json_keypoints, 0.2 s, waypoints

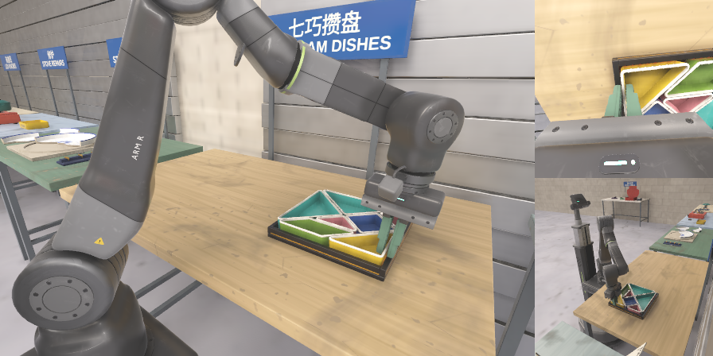R 415 -351 38, 2 9 -100, -2 100 9, 7. Base. Camera -52 -435 320, 76 56 -34, 60 -80 0
{"arm": {"points": [412.9, -362.8, 157.7, 415.0, -365.0, 37.0, 414.6, -337.9, 39.6]}, "base": [0.0, 0.0, 0.000]}

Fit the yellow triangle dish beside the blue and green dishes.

{"arm": {"points": [413.1, -363.1, 158.1, 415.3, -371.8, 36.8, 414.6, -331.5, 40.6]}}
